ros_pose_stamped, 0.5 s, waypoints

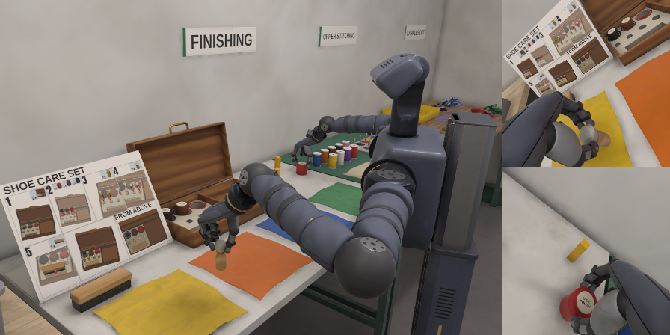R 434 -674 49, 0 0 -100, 91 -41 0, 42, tips 15 17 124, 24 74 125, 6 75 125, -10 41 62, -21 39 56. L 430 320 155, 0 -1 -100, -97 26 0, 20, tips 15 -27 124, 24 -62 125, 6 -63 125, -10 -43 56, -22 -42 51. Base. Camera 85 1201 680, 28 -90 -33, -95 -31 3
right_pose: {position: {x: 0.4343, y: -0.6739, z: 0.0493}, orientation: {x: -0.839, y: -0.545, z: -0.001, w: 0.000}}
right_gripper: {position: 0.0424}
right_thumb: {thumb_x: 0.0152, thumb_y: 0.0172, thumb_z: 0.1242}
right_index: {index_x: 0.0236, index_y: 0.0741, index_z: 0.1252}
right_middle: {middle_x: 0.0064, middle_y: 0.0752, middle_z: 0.1249}
right_ring: {ring_x: -0.0096, ring_y: 0.0405, ring_z: 0.0619}
right_little: {little_x: -0.0206, little_y: 0.0392, little_z: 0.0555}
left_pose: {position: {x: 0.4302, y: 0.3196, z: 0.1552}, orientation: {x: 0.609, y: -0.793, z: 0.002, w: 0.004}}
left_gripper: {position: 0.0203}
left_thumb: {thumb_x: 0.0148, thumb_y: -0.0272, thumb_z: 0.1242}
left_index: {index_x: 0.0239, index_y: -0.0623, index_z: 0.1251}
left_middle: {middle_x: 0.0056, middle_y: -0.0628, middle_z: 0.1251}
left_ring: {ring_x: -0.0100, ring_y: -0.0432, ring_z: 0.0561}
left_little: {little_x: -0.0218, little_y: -0.0417, little_z: 0.0511}
base: {forward: 0.0000, left: 0.0000, turn_left: 0.000}

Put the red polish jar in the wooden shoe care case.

right_pose: {position: {x: 0.4342, y: -0.6731, z: 0.0726}, orientation: {x: -0.836, y: -0.548, z: -0.001, w: 0.000}}
right_gripper: {position: 0.0272}
right_thumb: {thumb_x: 0.0162, thumb_y: 0.0368, thumb_z: 0.1207}
right_index: {index_x: 0.0225, index_y: 0.0634, index_z: 0.1233}
right_middle: {middle_x: 0.0055, middle_y: 0.0644, middle_z: 0.1220}
right_ring: {ring_x: -0.0096, ring_y: 0.0406, ring_z: 0.0579}
right_little: {little_x: -0.0205, little_y: 0.0397, little_z: 0.0526}
left_pose: {position: {x: 0.4301, y: 0.3199, z: 0.1552}, orientation: {x: 0.609, y: -0.793, z: 0.002, w: 0.004}}
left_gripper: {position: 0.0058}
left_thumb: {thumb_x: 0.0167, thumb_y: -0.0394, thumb_z: 0.1211}
left_index: {index_x: 0.0223, index_y: -0.0549, index_z: 0.1234}
left_middle: {middle_x: 0.0064, middle_y: -0.0588, middle_z: 0.1240}
left_ring: {ring_x: -0.0101, ring_y: -0.0434, ring_z: 0.0560}
left_little: {little_x: -0.0214, little_y: -0.0417, little_z: 0.0511}
base: {forward: -0.0002, left: 0.0000, turn_left: 0.000}
